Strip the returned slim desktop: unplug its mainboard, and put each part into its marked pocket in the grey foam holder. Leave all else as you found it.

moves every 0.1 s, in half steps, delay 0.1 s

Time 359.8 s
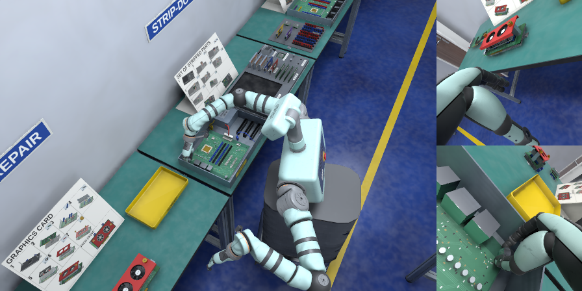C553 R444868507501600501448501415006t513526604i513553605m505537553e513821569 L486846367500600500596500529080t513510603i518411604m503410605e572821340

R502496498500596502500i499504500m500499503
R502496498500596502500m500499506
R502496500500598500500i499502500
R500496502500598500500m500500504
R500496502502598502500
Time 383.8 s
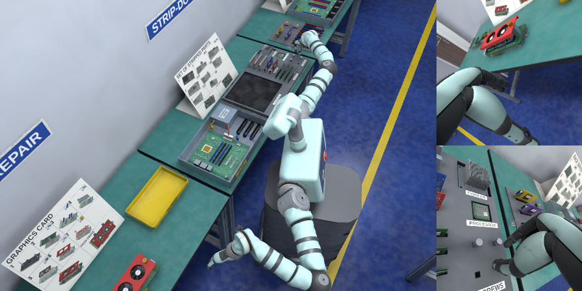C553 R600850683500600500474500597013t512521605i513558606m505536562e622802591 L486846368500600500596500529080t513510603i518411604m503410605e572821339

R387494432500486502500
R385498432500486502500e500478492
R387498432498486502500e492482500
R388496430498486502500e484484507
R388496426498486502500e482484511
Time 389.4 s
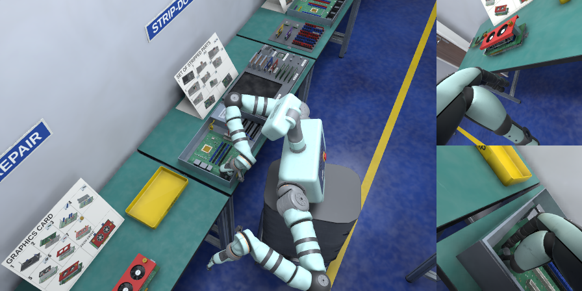C553 R491868480500600500406500533003t513528605i513550607m505536562e504800541 L486847367500600500596500529080t513510603i518411604m503410605e572821340

Rt501507497i502491496m500500498
Rt501510496i502487495m500500497
Rt501511496
R504496501m500500497
Rm500500497
hold
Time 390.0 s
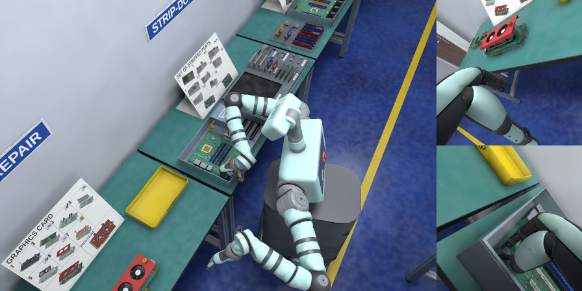C553 R491868480500600500406500533001t513529604i513550606m506537559e504800541 L486847367500600500596500529080t513510603i518411604m503410605e572821340

Rm500500497
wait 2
Rm500500498
R504496501500492500500
R504496501500478500500
R504496503500452500500i502487496m500501498e505552558
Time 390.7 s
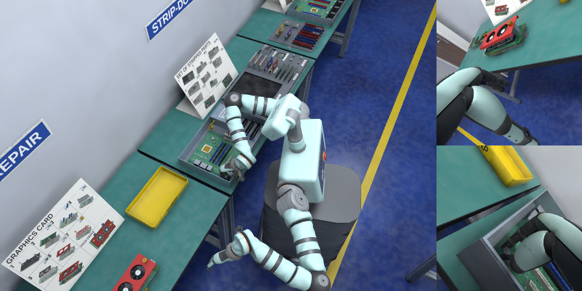C553 R491868479500600500404500529001t513529604i513550606m506537554e504800542 L486847367500600500596500529080t513510603i518411604m503410605e572821340

R504496501500422500500
R504496503498404500500
R504496503498398500500
R504498501500396500500
R504498501500396500500
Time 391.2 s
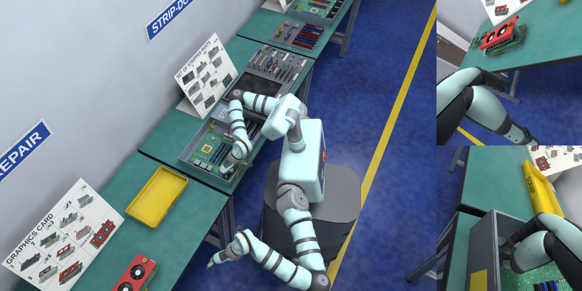C553 R491868480501600501413501451001t513529604i513550606m506538553e510817564 L486846367500600500596500529080t513510603i518411604m503410605e572821340

R504496503498396500500
R502496502496396499500
R502498502496398499500
R502496502498398498500
R502496500500396498500
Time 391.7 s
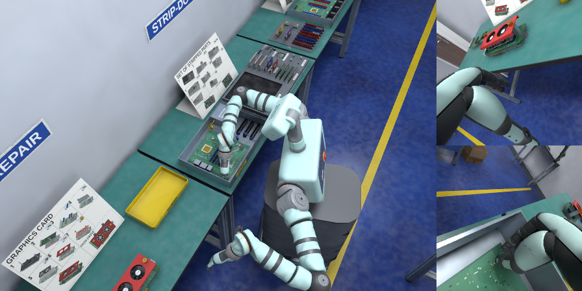C553 R491868480500600500492500400001t512529604i513550606m506538553e515821573 L486847367500600500596500529080t513510603i518411604m503410605e572821340

R502498500498396498500
R502496500498398498500
R502496500500398500500
R504496501500412500500
R502496500502438500500
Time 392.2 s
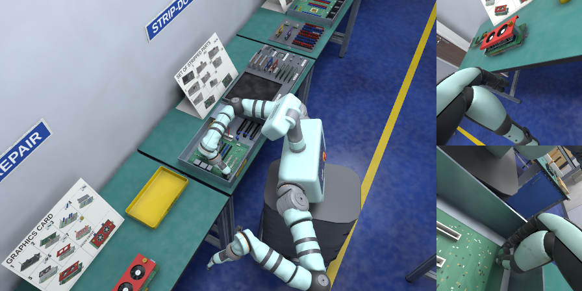C553 R491868480500600499577499437002t513529604i513549606m506538553e508825557 L486847367500600500596500529080t513510603i518411604m503410605e572821340

R502496500502474500500t501506499i501494498
R504496501502510500500t500501500i500501500
R504498503502544500500t499500500
R502498502502574500500t500499499i500502500
R502498500500592500500t500498500i499502500
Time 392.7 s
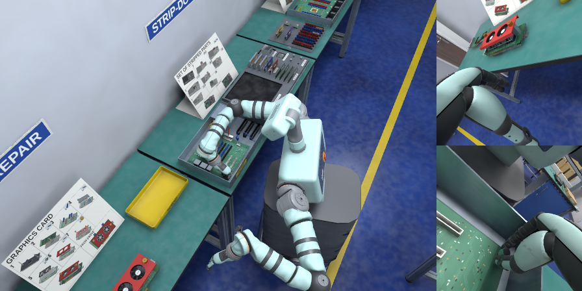C553 R491868480501600500575500434004t512527605i513550606m506538553e507825554 L486847367500600500596500529080t513510603i518411604m503410605e572821340

R504498501500598502500t500497500i499503500
R504496503500598502500t500495500i499506499m500499504
R502496502498598500500t500496500i500505499m500499503
R502496500498598502500t500498500m500499506
R504496501498598502500i500501500m500500504e511472518
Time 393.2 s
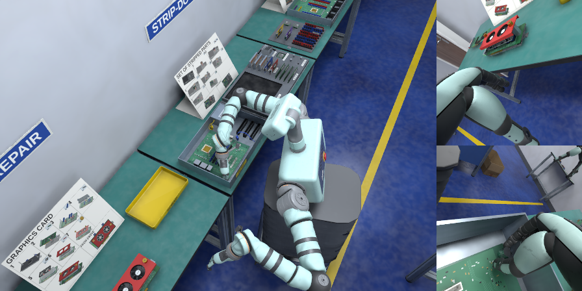C553 R491868480501600501492501400011t512522605i513556605m506537556e514822571 L486847367500600500596500529080t513510603i518411604m503410605e572821340

R504496501498598502500
R502496500500598502500m500500502
R500496498500598500500
R500496498500598500500m499500502
R500496500500596502500
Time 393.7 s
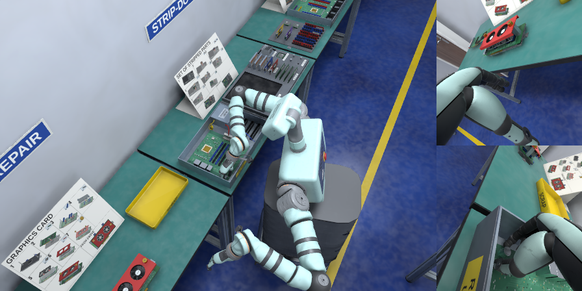C553 R491868480501600499415501447011t512522605i513556605m506536560e512816568 L486847367500600500596500529080t513510603i518411604m503410605e572821340

R502496500502598502500m500500502
R502496500504588503500t500506500i500495500
R502496502504570503500
R502496502502552500500i500495500
R504496503502534500500t500505500i500495500
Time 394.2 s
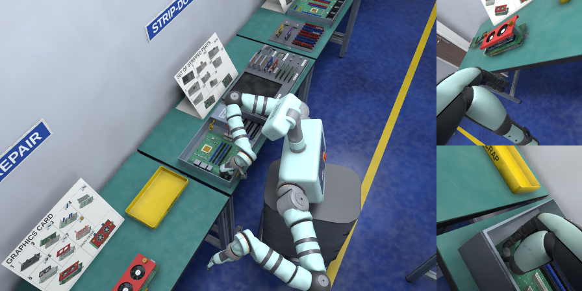C553 R491868479499600499403500522005t512527605i513553605m506536562e505803547 L486847367500600500596500529080t513510603i518411604m503410605e572821340

R504498503502516500500t500505500i500495500
R502498502502506500500t500505500i500499500
Rt501504498i501495498
Rt501508497i502491497m500500498
Rt501511496i502488496m500500497
Rt501511496
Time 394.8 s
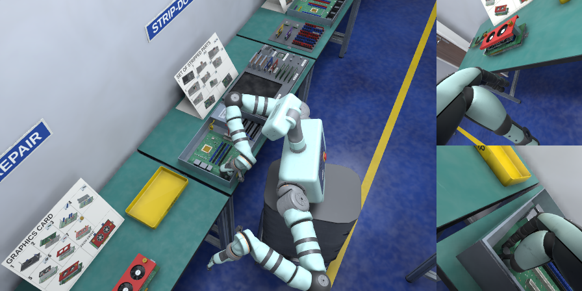C553 R491868480499600500406499534001t513529605i514550605m506537561e504798541 L486847367500600500596500529080t513510603i518411604m503410605e572821339

R504496503t501512496m500500497
R505498503
R505498503m500500497
hold
hold
R505498503500484498500m500500498
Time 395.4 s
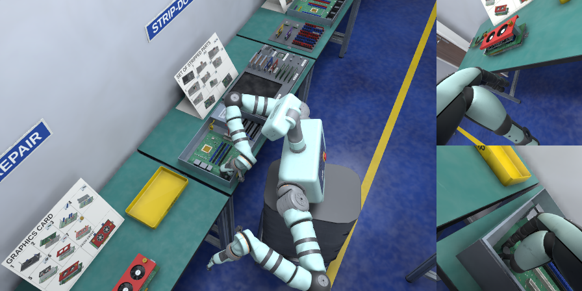C553 R491868480499600500406499534001t513530604i513550606m506537557e504798541 L486847367500600500596500529080t513510603i518411604m503410605e572821340

R505496503500464498500
R503496505500436500500
R504498503498410500500t500510497i502488496m500501498
R505498503498398500500
R505498503500396500500
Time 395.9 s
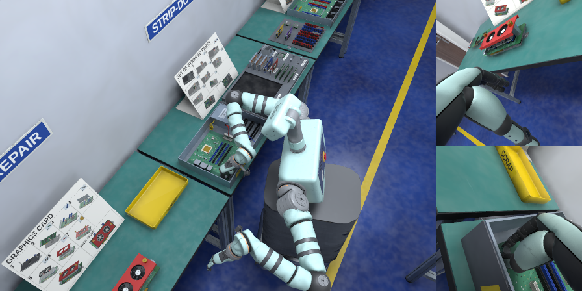C553 R491868480500600500401500488001t514530604i513551606m506537554e507809556 L486847367500600500596500529080t513510603i518411604m503410605e572821340

R504498503500396500500
R504498503498396500500
R504498503498396500500e523518535
R502498502498396500500
R502498502498396500500
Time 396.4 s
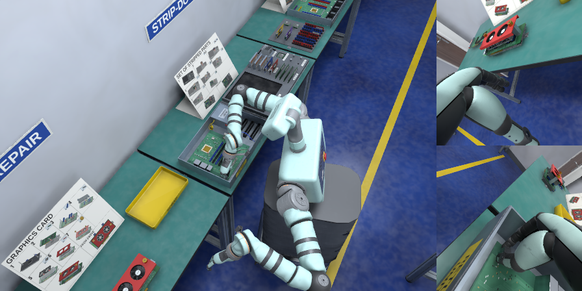C553 R492868480500600501455501411001t512531604i513551606m506538553e515818573 L486847367500600500596500529080t513510603i518411604m503410605e572821340

R502498502498398500500
R502498500498398498500
R504498501498396498500
R504498501500396500500
R504498501500402500500
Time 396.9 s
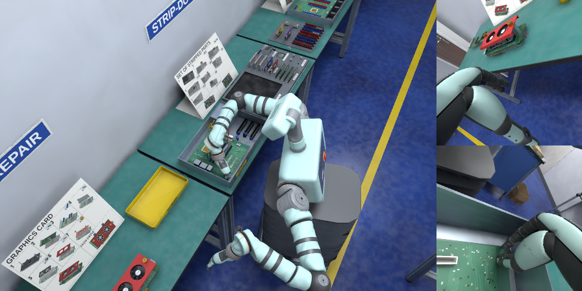C553 R491868480500600500549500413001t512530604i513550606m506538553e511824564 L486847367500600500596500529080t513510603i518411604m503410605e572821339

R504498501500426500500
R504498501502456500500t502508497i501492497
R504498501502492500500t500503499i500498499
R504498501502526500500t500501500i500501500
R504498503502560500500t499500500i500502500
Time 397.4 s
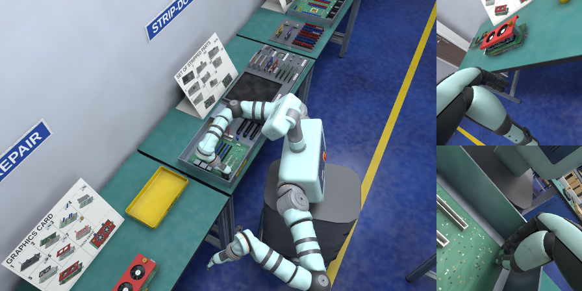C553 R491868480501600499587499451003t512528605i513549605m506538553e506823552 L486847367500600500596500529080t513510603i518411604m503410605e572821340

R504498503502586500500t500500499i500503500
R502498502500596502500t501499499i500503500
R502496502500596502500t501495499i500506500m500500501
R502496502500598502500t501495500m500501503
R502498500498598502500i499503500m500500505
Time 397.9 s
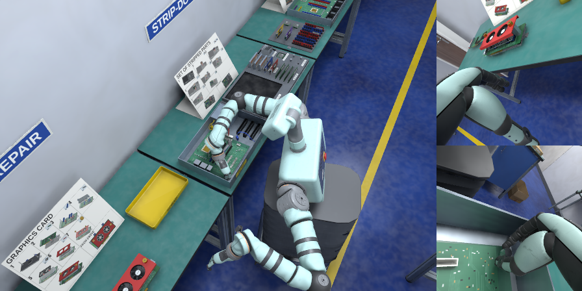C553 R492868480500600501529501404007t512526604i513553605m506538553e512823567 L486846367500600500596500529080t513510603i518411604m503410605e572821340

R502496500498598502500m500500505
R504496503498598500500m499500504
R504496501498596502500m499500502
R502496500500598502500m500500502
R500496500500600502500
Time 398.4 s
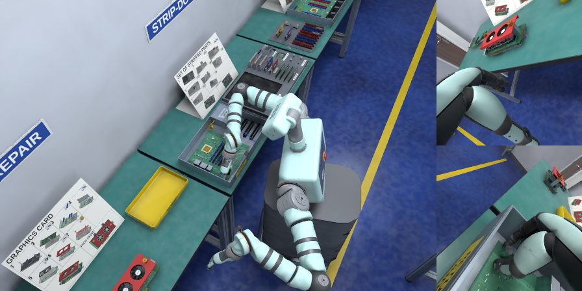C553 R492868480501600500441501419012t512522604i513556605m505538559e515815572 L486847367500600500596500529080t513510603i518411604m503410605e572821339

R500496500500598502500
R500494500502598502500m500500501
R502494500504596503500t500502500i500498500m500499502
R502496500504580503500t500505500i500496500
R502496500504560503500i500495500
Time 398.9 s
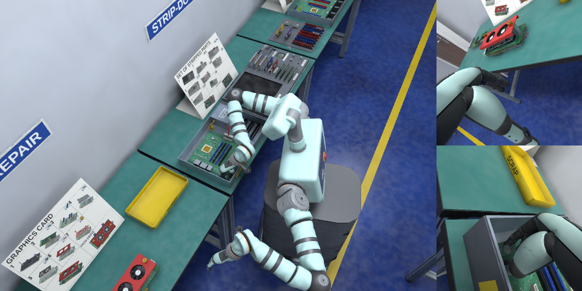C553 R492868480501600499400501499012t512522604i513556605m506537561e506806553 L486847367500600500596500529080t513510603i518411604m503410605e572821339

R502494502502540502500t500504500i500495500
R502496502502526502500t500504500i500495500
R502496502t500504500i500500499
Rt500504500i500501499
R504496501500500500500t501500500i500497500
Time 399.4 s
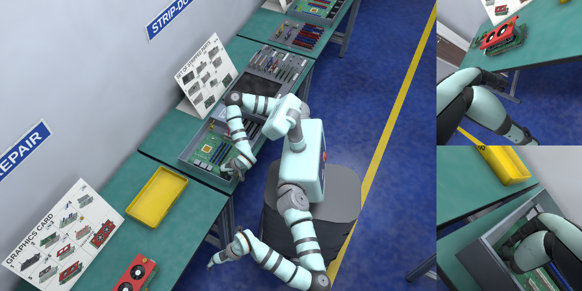C553 R491868480499600500406499533003t512528604i513552606m506537562e505797541 L486847367500600500596500529080t513510603i518411604m503410605e572821339

Rt501504499i501492499m500500499
R502498502500498500500t501508497i502488497m500500497
R502498500500484500500t501506498i502490497
R502498498500466500500t500507497m500500497
R502498500500436498500i501490497m500500497
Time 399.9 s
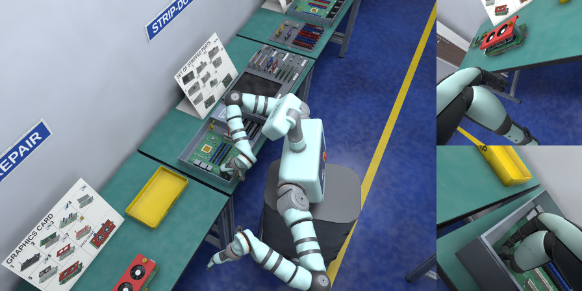C553 R491868480499600500404499529001t513530604i513551606m506537560e505798543 L486847367500600500596500529080t513510603i518411604m503410605e572821339

R502498500500410498500t501508497i501489496
R504498501498400500500t502509497i502488496m500500497
R504498501498398500500
R504498501498396500500m500500497
R504498501498396500500
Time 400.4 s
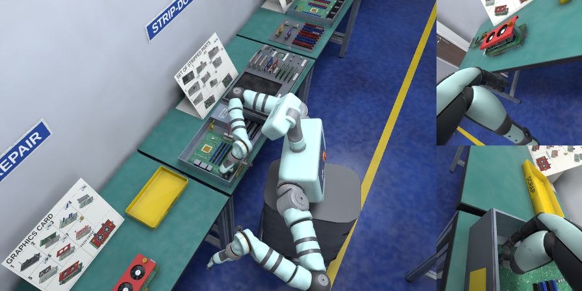C553 R491868480501600501413501451001t512530604i513551606m506537556e511814565 L486847367500600500596500529080t513510603i518411604m503410605e572821340

R504498501498396500500
R504498501498398500500t503508498m500501498e508518512
R504498501496398499500
R504498501498398498500
R504498501500396498500
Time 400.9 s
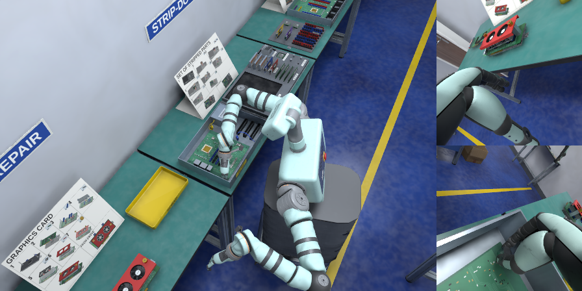C553 R491868480500600500492500400001t512530604i513550606m506538553e515819572 L486847367500600500596500529080t513510603i518411604m503410605e572821339

R506498501500396498500
R506498501500396498500
R506498501500402500500
R504498501500424500500
R504498503502454500500t503508498i501493498
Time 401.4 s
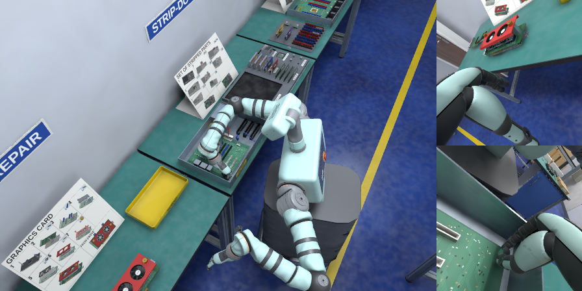C553 R491868480500600499578499437002t512529604i513549605m506538553e507823555 L486847367500600500596500529080t513510603i518411604m503410605e572821340

R505498503502492500500t500503499i500498499
R504498503502526500500t499500500i500501500
R503498505502560500500t500499500i500502500
R504498503502586500500t501499500i500502500
R504498503502598500500t501498500i500503500
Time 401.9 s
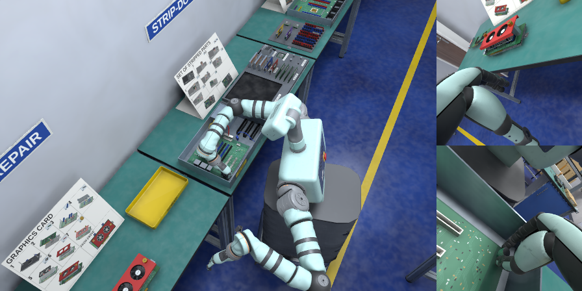C553 R491868480501600500575499434004t511527605i513551605m506538553e507824556 L486847367500600500596500529080t513510603i518411604m503410605e572821340

R502498502500600502500t500496500i499505500m500500501
R502496502498598502500t500496500m500500502
R502496500498600500500m500499506
R502496500500600500500t501499500i500501500m500497505
R504496501500598502500m499499505
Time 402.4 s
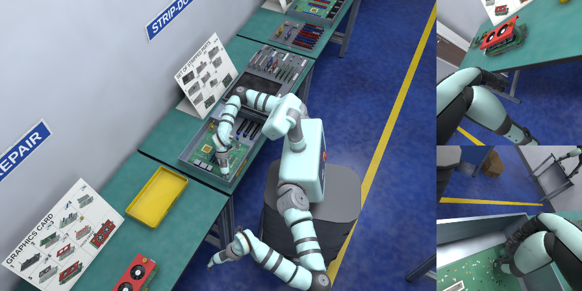C553 R491868480501600501492501400011t512523605i512556605m506537555e514819572 L486846367500600500596500529080t513510603i518411604m503410605e572821340

R504496501498598502500m499501503
R502496500498598502500m500501503
R502494500500598502500m500500502
R502494498499600504500m500500502
R500494498499600504500
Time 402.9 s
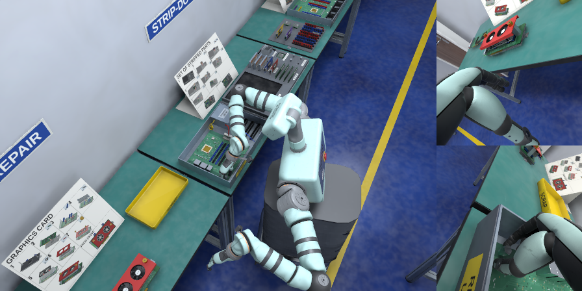C553 R492868480502600500416501446011t513522605i513556605m505536561e511812567 L486846367500600500596500529080t513510603i518411604m503410605e572821339

R500496500502594502500t500503500i500497500
R502496500502580502500t500505500i500495500
R502494500502562502500t500505500i500495500
R502494502502542502500t500505500i501494500
R502496502502526502500t500505500i500499500
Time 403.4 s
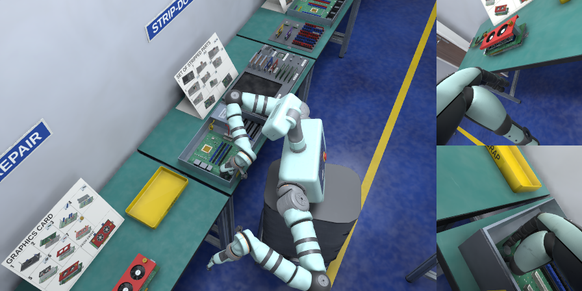C553 R491868480500600499402501522005t513526605i513553606m505537562e505800545 L486847367500600500596500529080t513510603i518411604m503410605e572821339

Rt500505500
Rt500502499i500495499
Rt501505498i502490498m500500499
Rt501509497i502487496m500500497
R502496500500498500500t501511496i502487495
